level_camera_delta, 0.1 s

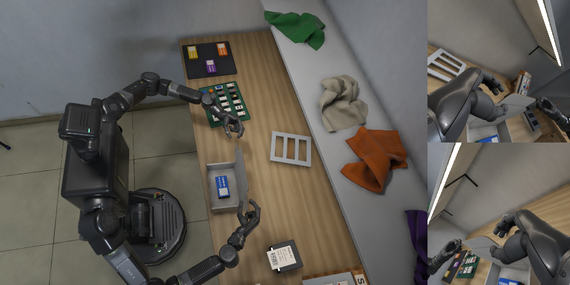R 175 1154 332, -13 14 98, 99 1 13, 24, tips 15 28 124, 24 67 125, 6 67 125, -10 40 66, -22 40 59. L 136 1154 655, 11 14 -98, -99 0 -11, 26, tips 15 -26 124, 24 -67 125, 6 -67 125, -10 -40 66, -22 -39 59. Base. Camera 2234, 3 88 47, 100 -3 0

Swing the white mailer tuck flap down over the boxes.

R517509527504501501503t500498500i500501500m500501501r500500501l500500501 L522510480497498501501t500501500i500498500m500500500r500500501l501500500 B500500500
